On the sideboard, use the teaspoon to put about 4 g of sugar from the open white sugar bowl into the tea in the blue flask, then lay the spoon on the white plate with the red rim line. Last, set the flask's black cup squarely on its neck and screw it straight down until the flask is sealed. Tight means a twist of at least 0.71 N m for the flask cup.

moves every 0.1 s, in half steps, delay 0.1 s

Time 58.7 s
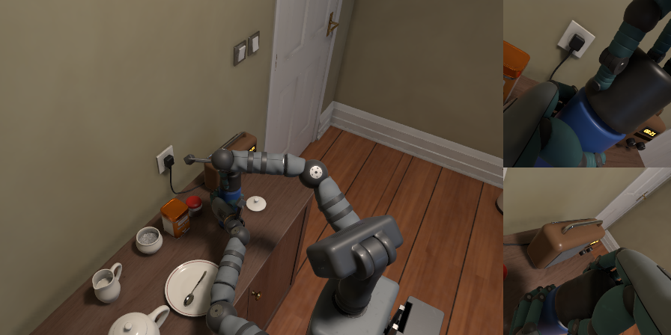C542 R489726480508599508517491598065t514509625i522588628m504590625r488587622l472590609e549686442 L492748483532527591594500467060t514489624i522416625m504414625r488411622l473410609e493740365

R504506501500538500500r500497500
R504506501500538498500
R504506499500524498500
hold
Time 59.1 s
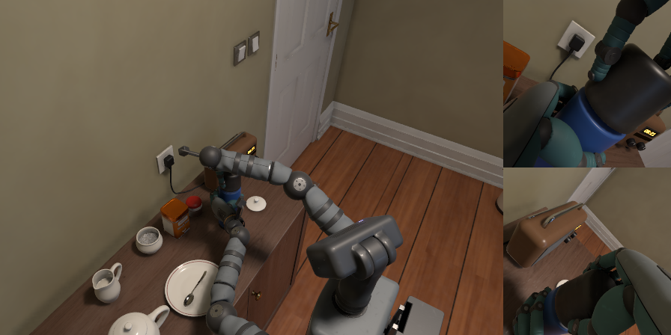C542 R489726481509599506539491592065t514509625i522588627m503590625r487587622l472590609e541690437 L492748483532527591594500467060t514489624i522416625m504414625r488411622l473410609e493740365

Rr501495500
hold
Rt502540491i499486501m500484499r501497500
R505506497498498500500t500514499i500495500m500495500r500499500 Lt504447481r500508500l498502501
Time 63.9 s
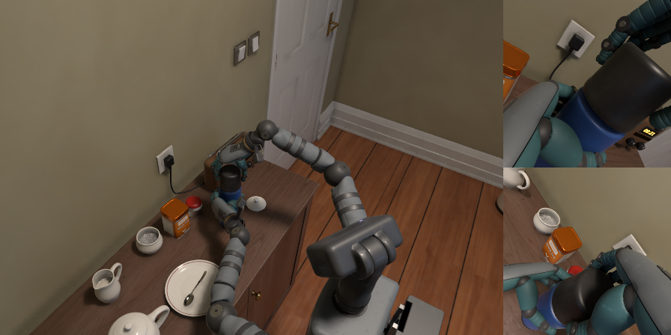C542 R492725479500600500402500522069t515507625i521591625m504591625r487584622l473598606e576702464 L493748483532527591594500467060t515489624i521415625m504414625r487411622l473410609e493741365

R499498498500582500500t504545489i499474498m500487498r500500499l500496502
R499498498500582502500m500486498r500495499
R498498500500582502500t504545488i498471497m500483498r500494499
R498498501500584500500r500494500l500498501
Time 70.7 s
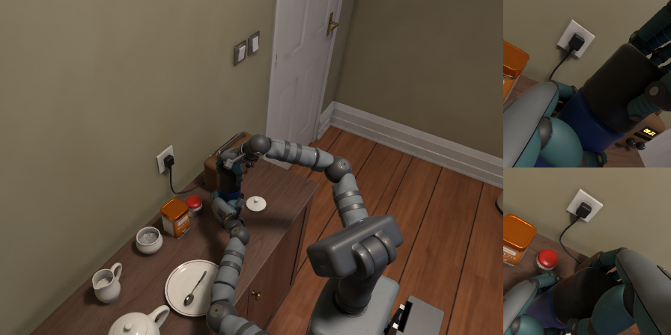C542 R492725480500600500438500578065t516511625i522590625m504591625r488584621l472587609e573695461 L493748483532527591594500467060t515489624i521415625m505414625r488411622l472411609e493740365

R500498500500530500500
hold
R502498500502502500500t503546486r501498500
hold
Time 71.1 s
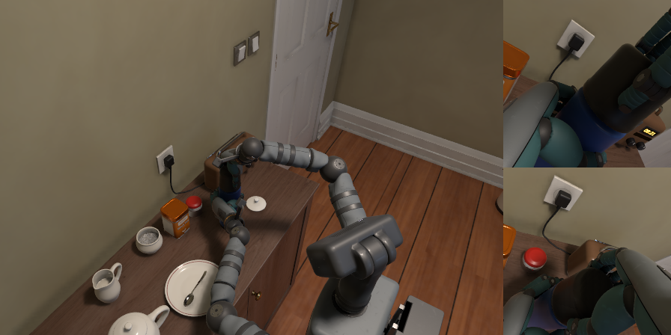C542 R491725480500600500449500586065t516510625i522590625m503590625r487583621l472585609e570694459 L493748483532527591594500467060t515489624i521415625m505414625r488411622l472411609e493740365

R502498499501504502500
R500498498500514502500m501485498r501495500
R500498500500526500500
R500498500502536500500
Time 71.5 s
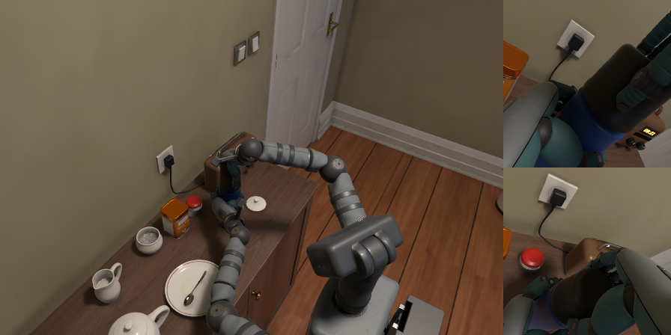C542 R491725480500600499455500590065t516510625i522590625m504590625r487583622l472585609e569694459 L493748483532528591594500467060t515489624i521415625m505414625r488411622l472411609e493740365

R502498500502544500500t502546486r500497500
R502498500500542500500
R502498500500532500500
R502498500502518500500
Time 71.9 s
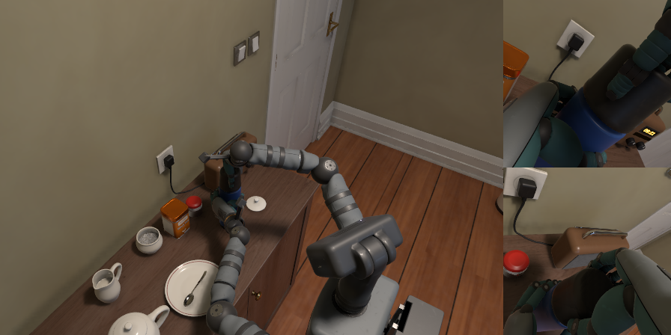C542 R491725480500600499486501599065t515510625i522590625m504590625r487583622l472585609e562692455 L493748483532527591594500467060t515489624i521415625m505414625r488411622l472411609e493740365

hold
hold
R502498500500514500500
R502498500500528500500e472494481 Lt501447481i500530495l498500500
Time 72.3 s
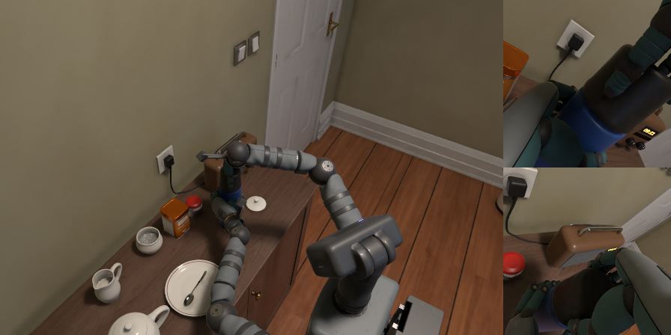C542 R491725480500600500490500599065t514510624i522589625m504590625r487583622l472585609e561692455 L493748483532528591594500467060t515489624i521415625m505414625r488411622l472411609e493740365

R502498499502538500500
R502498500502544500500t505546486i498473497r501495499
R504498501500542500500
R504498499500534500500
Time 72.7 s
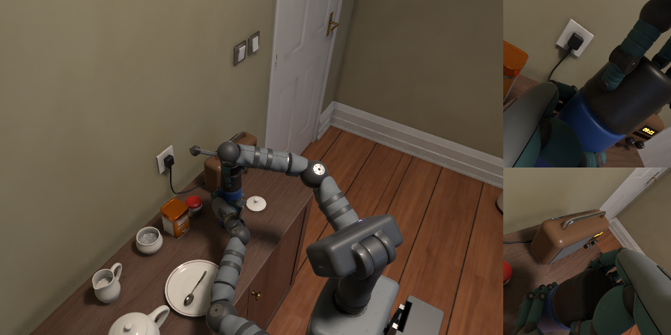C542 R491725481499600500518500598065t509509624i522588626m505590625r487584622l472585609e554691450 L493748483532527591594500466060t515489624i522416625m505414625r488411622l472410609e493740365

R504498499500522500500t512547487i498475497
hold
Rt516547487r500494500
Lt504447481
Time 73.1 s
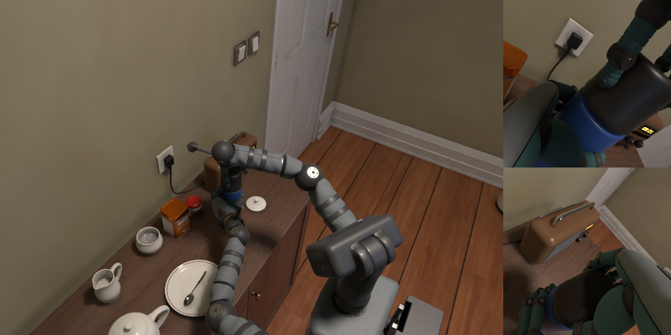C542 R491725481499600500529500596065t507509624i523588625m505590625r488585621l472585609e550692448 L493748483533527590594500465060t514489624i522416625m505414625r488411622l472409609e493740365

R505498497500506500500t517548486i496476497
R504498499500518500500
R504498499500530500500
R504498499500534498500t517548486m498485498
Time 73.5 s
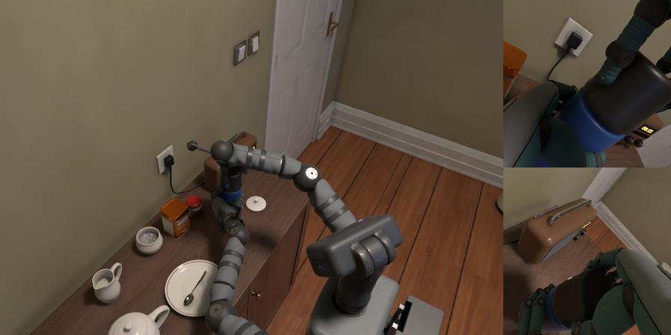C542 R491725481499600500537501593065t509509624i523588625m505590625r488585622l472585609e547692445 L493748483534527590594500465060t514489624i522416625m505414625r488411622l472409609e492740365

R504498499500534498500
R507498498502524500500t519549485
R509498498502514500500 Lt505449482r499508500l498504501
Rt520549485
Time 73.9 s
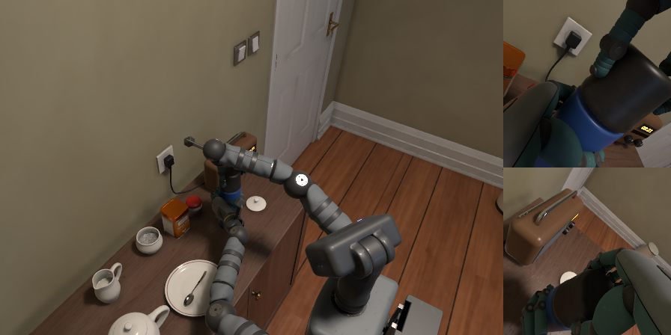C542 R490725481499600500549500587065t510509624i523588625m504590625r487584622l472585609e542694441 L493748483534527590593500464057t514487623i523416625m505414625r488411622l472408608e493740365

hold
Rt516538492i497481499m499489499r500496500 L498502491t504461490i498522497m500511498r499505500l499503501
R508498500500504500500t505513500i499494500m500497500r500499500 L498500491t501486499i499507500m500504500r500502500l500501500
R510498500500502500500t499500500i500501500m500501500r500501500 L497500489t499501500i500499500m500499500r500499500l500499500
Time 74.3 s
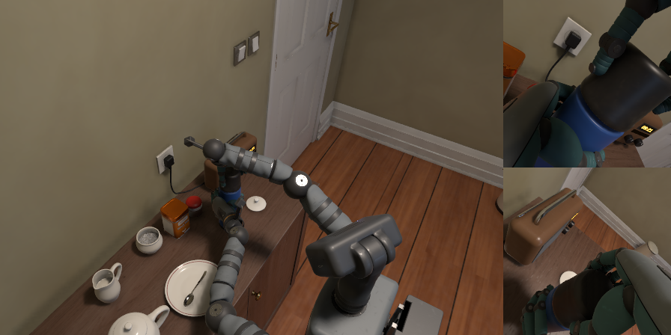C542 R490725481500600499549501587066t511508624i523588626m504590625r487584622l472585609e542694441 L493748483534527590593501464057t515487624i522416625m505415625r488411622l472408608e493740365

R509498498502500500500t499500500i500502500m500502500r500502500l500502500 L497498487t499501500i500499500m500498500r500498500l500498499
R507498498502498500500t500500499i500503500m500503500r500503500l500503500 L497498487t499500500i500498500m500497500r500497500l499497499
R505500497500496500500t500501500i500503500m500504500r500504500 L497498489t499500500i500498500m500497500r500497500l499496499
R503498497498492500500t501498500i500506500m500506500r500506500l500505499 L496496491t499504500i500495501m500495500r500494500l499494497e497494497
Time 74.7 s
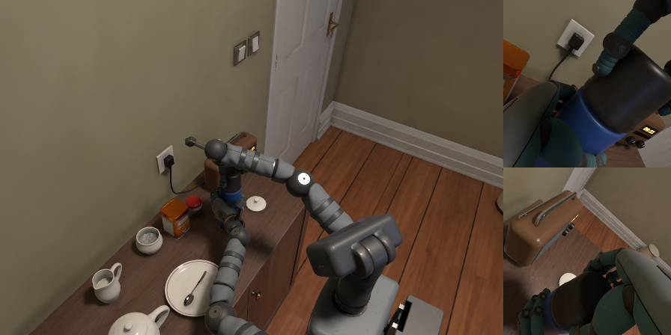C542 R491725481499600501547500588073t509503624i523590626m504592625r487586622l472588609e544693442 L493748482532527591594500466064t515491624i522413625m505412626r488409622l472407608e492741364

R503490495498480500500t504491500i499510500m500510500r500511500l500508498 L496496491t499511500i499489500m499490500r500489500l500492496
R503480495500468500500t505486499i499513499m500512500r500514500l500511496 L497494489t500517500i499486500m499486500r500487499l500489495
R503476495500462500500t506485498r500512500l500510495e531482516 L498492477t501519498i499487498m499487499
R503474495500462500500t504490498i499505499r500508500l500507496 L491486461t501511498i499492498
